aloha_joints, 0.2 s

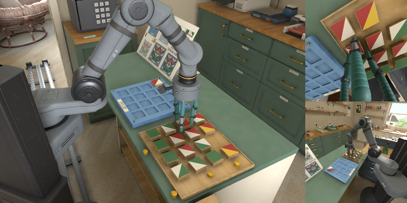R joints 59 -2 27 115 -11 44 -42, 326 -414 31, 0 0 -100, -44 -90 0, 54. Torso joints 732. Base. Camera -411 -568 671, 76 29 -58, 36 -93 0
[1.024, -0.034, 0.478, 1.999, -0.197, 0.771, -0.733, 0.42, 0.732, 0.000, 0.000, 0.000]

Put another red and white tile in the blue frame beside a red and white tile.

[1.024, -0.035, 0.462, 1.995, -0.204, 0.794, -0.739, 0.35, 0.733, 0.000, 0.000, 0.000]
